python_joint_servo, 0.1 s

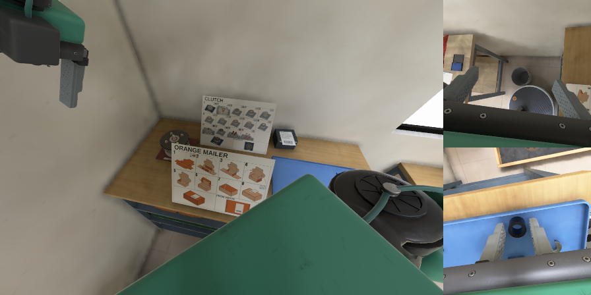R joints 76 133 -138 88 -69 33 70, -108 -748 25, -1 0 -100, -75 66 0, 36. L joints 150 15 -106 106 133 -115 -66, 378 99 619, 10 59 -80, 64 -66 -40, 110. Torso joints 808. Base. Head -30 49. Camera 119 -42 716, 57 -33 -75, -50 -87 0
right.servo_j([1.319, 2.326, -2.410, 1.529, -1.201, 0.584, 1.220])
right.gripper.move(0.036)
left.servo_j([2.626, 0.270, -1.842, 1.856, 2.321, -2.009, -1.155])
left.gripper.move(0.110)
torso.move(0.808)
base.move(0.000, 0.000, 0.000)
head.move(-0.520, 0.851)

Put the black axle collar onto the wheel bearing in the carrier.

right.servo_j([1.319, 2.325, -2.410, 1.529, -1.201, 0.585, 1.221])
right.gripper.move(0.020)
left.servo_j([2.626, 0.269, -1.842, 1.855, 2.321, -2.009, -1.155])
head.move(-0.518, 0.851)
